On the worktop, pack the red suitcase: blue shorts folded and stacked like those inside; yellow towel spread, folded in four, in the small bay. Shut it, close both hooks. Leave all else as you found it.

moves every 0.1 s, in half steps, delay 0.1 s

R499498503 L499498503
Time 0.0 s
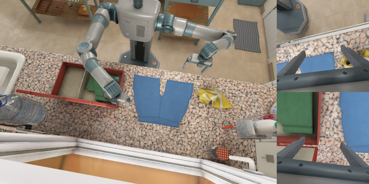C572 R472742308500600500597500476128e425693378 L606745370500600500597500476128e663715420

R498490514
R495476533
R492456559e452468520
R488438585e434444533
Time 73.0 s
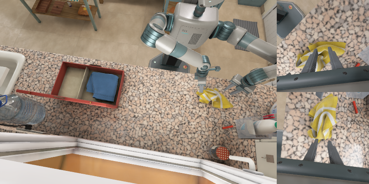C572 R619747333529591469476475406030e525651376 L667746327499600500572501431038e740700364

R521518484477500513500 L537508456499518498503
R519536480 L537508456500520500500
R517552475491502504500 L535508457498518501500
R514558474 L533508461498516501500
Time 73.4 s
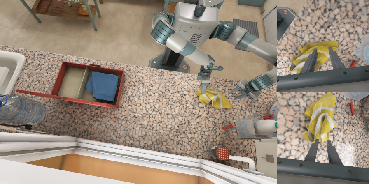C572 R623753329523589460478465409030e536650375 L673747319499600501564501423041e741702364

R511554477 L528506465497514499500
R510542482e522530477 L521504475499512498500
R506530489e517524484 L514502483499508498500
R504516494e511514491 L507500492
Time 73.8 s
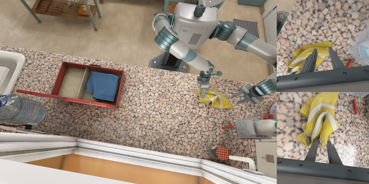C572 R625761326523588459477464410030e540654371 L677749314499600501559501419041e742703365

hold
hold
hold
R497500503506500499505
R495500504512500497509
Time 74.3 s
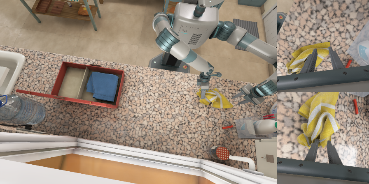C572 R625762325523588459477464410030e541655370 L678749313500600500558500418041e742703365

R496498506515500495500
R495498509517498494505
R497496508515498495500
R497498508515500495500
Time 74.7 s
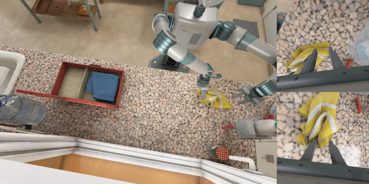C572 R625762325525591467477473407044e536659368 L678749313500600500558500418041e742703365

R498498505512500497500
hold
hold
hold
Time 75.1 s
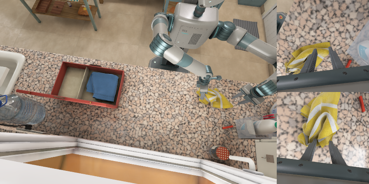C572 R625762326527593473477480405044e534662367 L678749313500600500558500418041e742703365

hold
R497500499510500498505
R496500495522500494508
R496502495530500493500 L498498501500502500500
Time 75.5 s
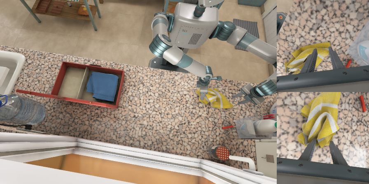C572 R625762326527593476476483404052e533662366 L678749313500600500558500418041e742703365

R496506495533500491500
R497512499533500491500
R500518500532500492500
R501514502522500494500
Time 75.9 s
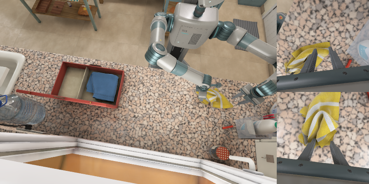C572 R624764325533595497476505403052e527677360 L678749313500600500557500418041e742703365

hold
hold
hold
R499500503500500500490
